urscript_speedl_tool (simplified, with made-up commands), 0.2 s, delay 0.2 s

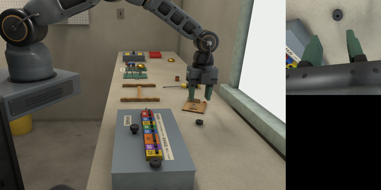R 203 287 730, 0 100 -1, 100 0 2, 46. Base. Camera 404, 0 37 93, 100 -1 0

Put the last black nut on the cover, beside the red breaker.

speedl(in_tool([0.005, 0.005, 0.115, -0.01, 0.01, -0.05]), a=5)
rq_move(130)
set_base([0.000, 0.000, 0.00])
